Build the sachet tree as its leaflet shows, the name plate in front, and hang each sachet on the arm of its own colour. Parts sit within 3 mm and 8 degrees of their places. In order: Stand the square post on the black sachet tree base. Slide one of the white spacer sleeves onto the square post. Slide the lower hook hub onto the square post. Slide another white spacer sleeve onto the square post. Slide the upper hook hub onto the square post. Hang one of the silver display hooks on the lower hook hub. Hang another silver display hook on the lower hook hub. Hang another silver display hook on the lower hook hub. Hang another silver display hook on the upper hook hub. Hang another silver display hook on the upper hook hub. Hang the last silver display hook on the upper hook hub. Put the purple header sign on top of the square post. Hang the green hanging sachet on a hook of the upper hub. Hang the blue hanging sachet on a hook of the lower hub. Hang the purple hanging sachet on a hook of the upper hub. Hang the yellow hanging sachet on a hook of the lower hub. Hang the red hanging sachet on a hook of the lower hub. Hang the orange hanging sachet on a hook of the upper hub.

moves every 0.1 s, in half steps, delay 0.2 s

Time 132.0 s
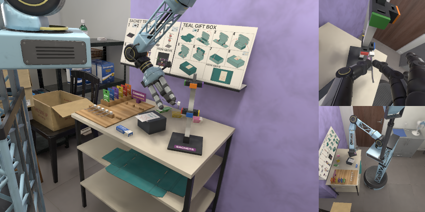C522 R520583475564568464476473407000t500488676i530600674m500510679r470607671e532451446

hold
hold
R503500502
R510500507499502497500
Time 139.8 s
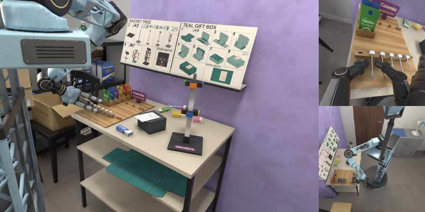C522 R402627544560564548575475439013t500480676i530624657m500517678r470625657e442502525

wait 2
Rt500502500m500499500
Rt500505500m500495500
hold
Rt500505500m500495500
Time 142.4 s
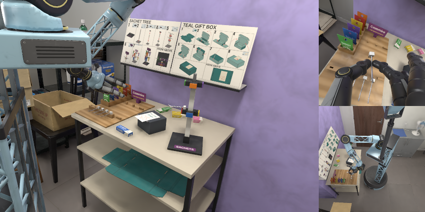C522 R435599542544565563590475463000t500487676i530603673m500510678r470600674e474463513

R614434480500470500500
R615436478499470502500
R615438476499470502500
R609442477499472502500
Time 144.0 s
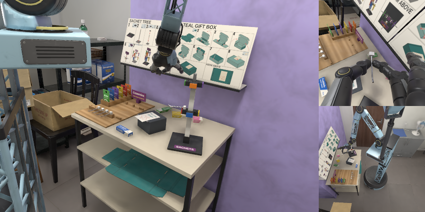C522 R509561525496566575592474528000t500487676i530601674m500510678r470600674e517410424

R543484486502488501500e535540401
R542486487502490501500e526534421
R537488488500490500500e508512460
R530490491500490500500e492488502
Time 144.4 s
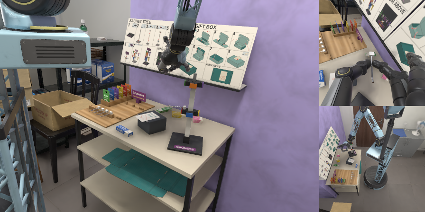C522 R517558522490566574590474536000t500487676i530601674m500510678r470600674e523415407

R531492489500492500500e479472532
R529492488502492501500e478468540
R529490488500490500500e480472537
R531490487500490500500
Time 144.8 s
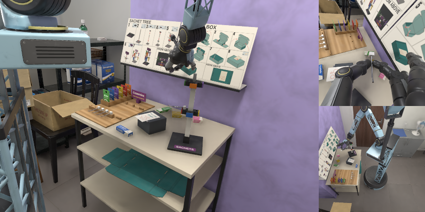C522 R524556520485566573587474542000t500487676i530601674m500510678r470600674e523414404

R548490479500486500500
R575486466500478500500
R600484454500470500500
R611490442498464499500e514522526
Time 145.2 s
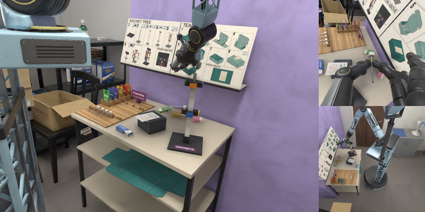C522 R531554516479566572584474548000t500487676i530601674m500510678r470600674e520410410

R610502432498460499500e527542525
R607514422498458499500
R594530421500458500500
R578550415500458500500e552590520
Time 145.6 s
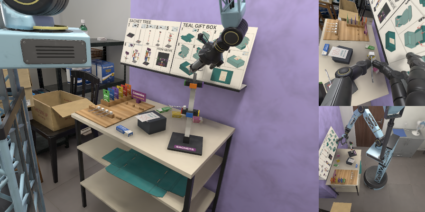C522 R551552505464567565570474566000t500487676i530601674m500510678r470600674e521413416

R559570412500458500500e545594540
R534588417500460500500e535594567
R510596427499462497500e526588573
R492596440499466497500e519580565
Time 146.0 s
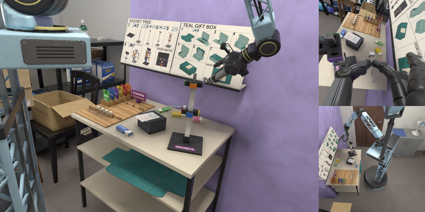C522 R567560487447567552548474584000t500487676i530601674m500510678r470600674e530430421

R483584453499474497500e514564543
R483558472500482500500e509546530
R487532487e503524521
hold
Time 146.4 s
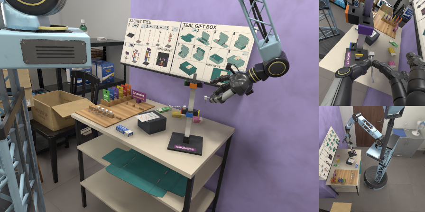C522 R567578474437568538528474592000t500487676i530601674m500510678r470600674e535445433

R497504498498498499500
hold
hold
hold
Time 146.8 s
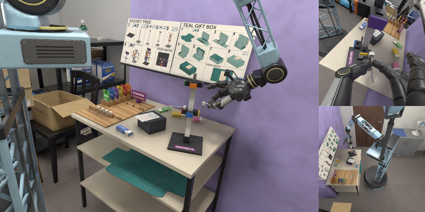C522 R565582472435567535524474594000t500487676i530601674m500510678r470600674e535448435

R500500500
hold
R497500501
R494500498
R486502493501502503500
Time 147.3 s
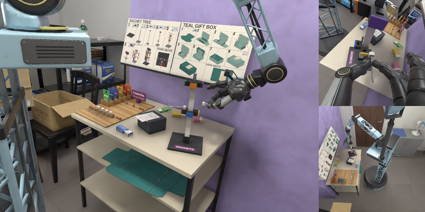C522 R565582472435568535523474594000t500487676i530601674m500510678r470600674e535448436

R476504489499502504500
R470504487498502506500
R472502488498502506500
R479506491498502506500
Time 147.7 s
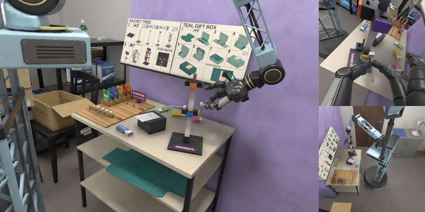C522 R562583471434567535525475594000t500487676i530601674m500510678r470600674e535448435

R489510495
R494512498
R496512499
R498510499
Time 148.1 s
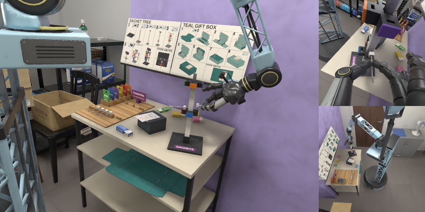C522 R558584469433565536526476593000t500487676i530601674m500510678r470600674e535448435

hold
hold
hold
R500502500
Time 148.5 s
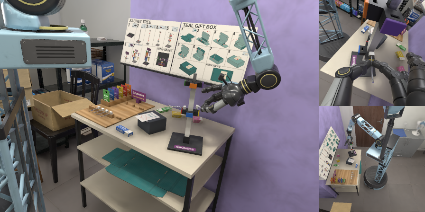C522 R558586469432565535526476593000t500487676i530601674m500510678r470600674e535449435

R500506500
R500512500
R500516500e506512492
R500514500e506512492
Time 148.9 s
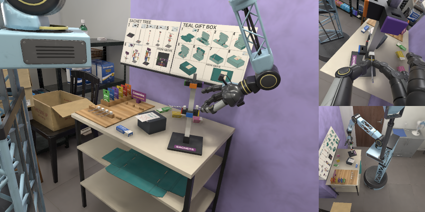C522 R558587469432565535526476593000t500487676i530601674m500510678r470600674e535449436

R500508500
hold
R498502499
hold
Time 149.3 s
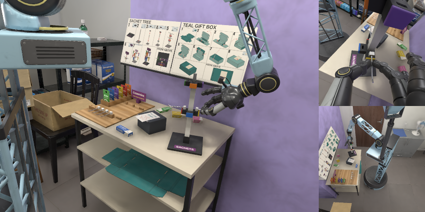C522 R558589469433565535526476593000t500487676i530601674m500510678r470600674e536452435

hold
hold
Rt500503499m500496499
Rt500499500m500499500
Rm500501500
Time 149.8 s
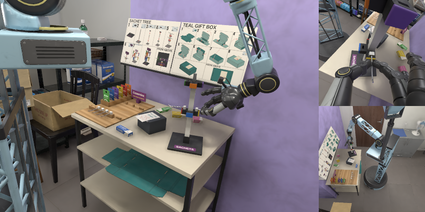C522 R558589469433565535526476593000t500487676i530601674m500510678r470600674e536452435

Rt500499500
Rt500499500m500501500
Rt500498500m500501500
Rt500495500m500505500
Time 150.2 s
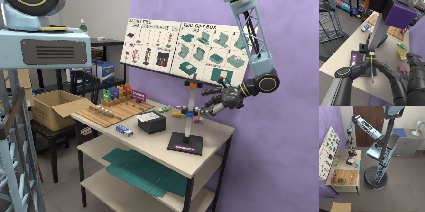C522 R558589469433565535526476593002t500486676i530601674m500512678r470600674e536452435

R503498499m500504500
R507492497i500502499r500502499
R513486494i500512493r500513493
R519480489i500516490m500501500r500516490
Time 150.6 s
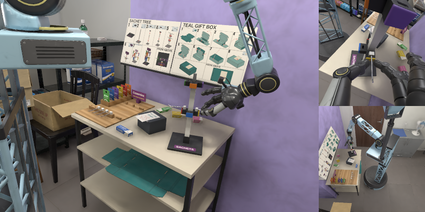C522 R558589469433565535526476593010t500482676i530601673m500515678r470600674e536452435

R529472486i500515490r500516489
R539456485i500511491r500512491
R545440489502502501500i500508493r500509492
R538418508502508501500i500506494r500506495e491460484
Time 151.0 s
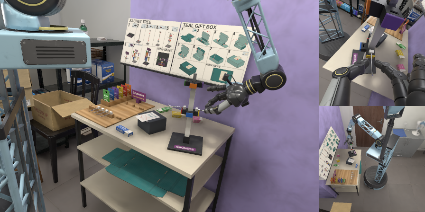C522 R563585467433565535526476593012t500481676i530617664m500516678r470616664e536451433

R524402533500516500500e480436494
R499396562500522500500r500505496e465414506
R476404583500524500500i500502499e456408516
R455416593502526501500r500503497e447404518
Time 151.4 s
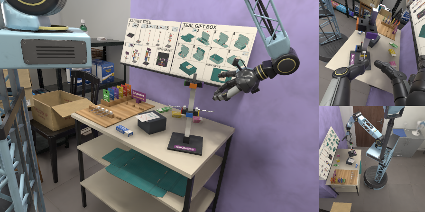C522 R569568470435565541533476591012t500481676i530623658m500516678r470621660e534443431

R444424595502530501500e442404519
R434434595502532501500e437408518
R427442595500534500500e434410516
R417454596500534500500e432416515
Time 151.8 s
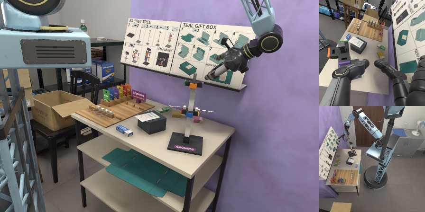C522 R560551489444564552550476583012t500481676i530625656m500517678r470625657e524424435

R411462594500534500500
R403470592500536500500
R398476588500538500500
R391486584500540500500
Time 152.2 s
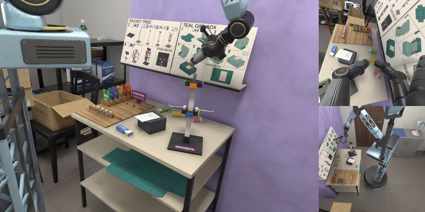C522 R544542508458565564568476569012t500481676i530625657m500517678r470625656e510407439

R390494578501538498500
R403502563501534498500e461466498
R416508547500530500500e474478495
R426510539500528500500
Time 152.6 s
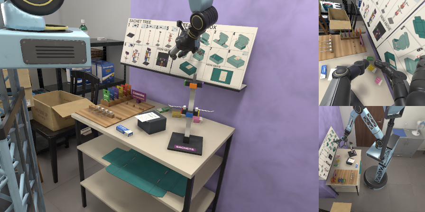C522 R523540526477564573584476548012t500481676i530625657m500517678r470625656e497395442

R425512537500524500500
R426516535501524498500
R430518530501524498500
R432520527500524500500
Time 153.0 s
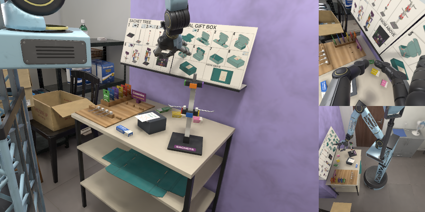C522 R508542534491564576592476532012t500481676i530625657m500517678r470625656e491391443

R430524526500524500500
R427528523500524500500
R428530522499524497500
R425532519499526497500
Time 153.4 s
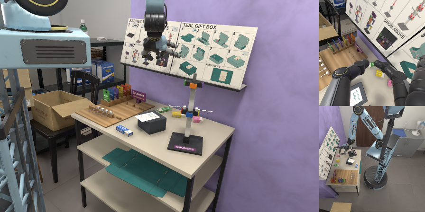C522 R494547539503564577596476516012t500481676i530625657m500517678r470625656e483391454

R421538517498526499500
R418544515500528500500e428532597
R416548514501528498500
R410554509501528498500
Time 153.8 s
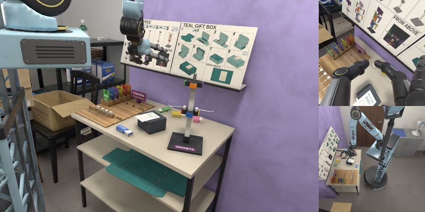C522 R479554543516565575597476500012t500481676i530625657m500517678r470625656e472394470

R405562506499530497500
R401570501499532497500
R397578499499532497500
R392584496500532500500e397598600
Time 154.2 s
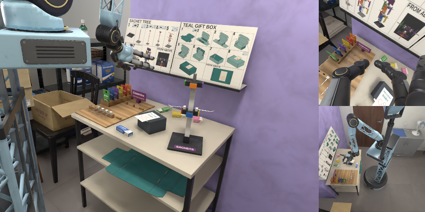C522 R462565544531564570595476480012t500481676i530625657m500517678r470625656e458404489

R395588492500530500500
R395592488501528498500
R400596484501528498500
R402598481500526500500
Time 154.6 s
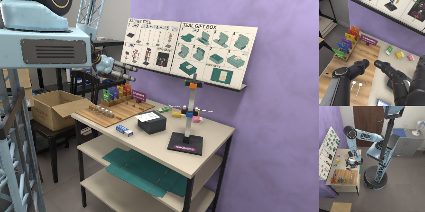C522 R442582543545564562589475461012t500481676i530625657m500517678r470625656e439422509

R405596480500522500500
R406596478500520500500
R410598481500518500500
R416594482500514500500
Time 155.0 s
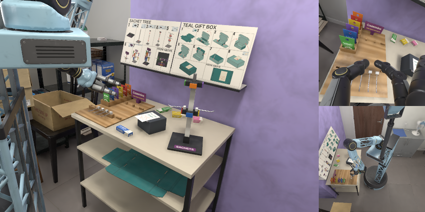C522 R422601539555564554581475447012t500481676i530625657m500517678r470625656e422446521

R426582484500510500500e435594512
R450556488500506500500
R473532494
R489512498499500502500
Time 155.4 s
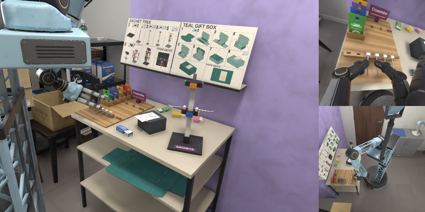C522 R407619535560564548575475439012t500481676i530625657m500517678r470625656e408468526

hold
hold
hold
R503500502
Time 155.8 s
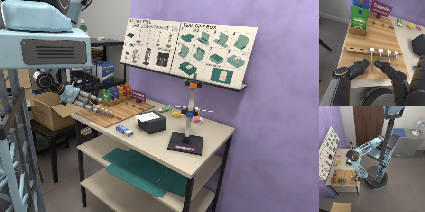C522 R404622535561564547575475439012t500481676i530625657m500517678r470625656e404472526

R507504504
R512512511
R519518515
R521518516
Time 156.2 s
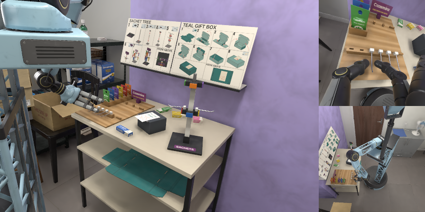C522 R405622535560564547575475439012t500481676i530625657m500517678r470625656e405472526

R518518512
R515516510
R512514508
R507508507
